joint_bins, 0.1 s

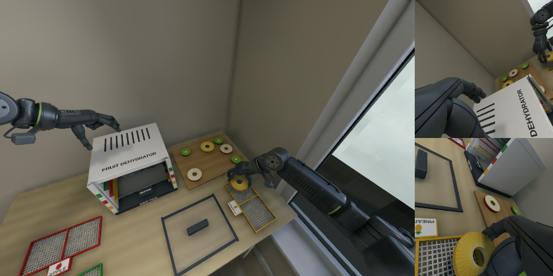R joints 31 44 -40 103 71 -66 -33, 481 -154 56, 1 0 -100, 38 92 0, 74, tips 13 -3 105, 20 85 106, 5 84 106, -8 34 51, -18 33 47. L joints 93 83 -79 111 111 -56 -21, 481 296 322, 14 -15 -98, -68 70 -21, 77, tips 13 6 104, 20 -84 105, 5 -84 105, -8 -33 55, -18 -33 50. Torso joints 820. Base. Camera 136 -3 618, 74 -3 -67, -4 -100 0

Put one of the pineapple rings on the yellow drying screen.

126 127 127 125 127 131 125 188 128 128 128 128 128 128 128 128 128 128 128 128 128 128 128 128 128 128 128 128 128 128 243 128 128 128 128 128 128 128 128 128 128 128 128 128 128 128 128 128 128 128
